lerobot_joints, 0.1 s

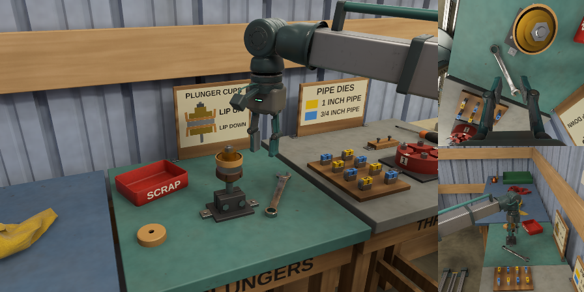R joints 60 97 150 131 0 -97 89, 416 -639 123, 0 0 -100, 51 -86 0, 34. Torso joints 584. Camera 743 -51 401, -33 -87 -38, -93 36 -2
{"j1.pos": 60.2, "j2.pos": 96.7, "j3.pos": 150.4, "j4.pos": 130.8, "j5.pos": -0.1, "j6.pos": -96.8, "j7.pos": 89.3, "grip.pos": 35, "t1.pos": 584.0}

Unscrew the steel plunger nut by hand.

{"j1.pos": 56.7, "j2.pos": 100.2, "j3.pos": 164.1, "j4.pos": 144.8, "j5.pos": -0.1, "j6.pos": -100.3, "j7.pos": 111.8, "grip.pos": 35, "t1.pos": 583.9}
